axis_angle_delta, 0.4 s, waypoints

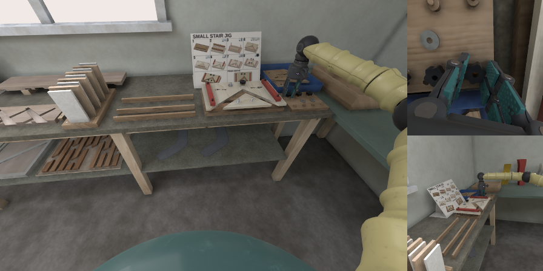R 911 -505 31, 0 0 -100, 32 95 0, 30. Base. Head -2 45. Camera 132 -4 493, 71 -3 -71, -4 -100 0

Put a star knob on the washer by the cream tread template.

position: 0.1 0.1 2.3; rotation: -0.50 0.05 0.86 0.9; gripper: 2.0
base: 0.0 0.0 0.0
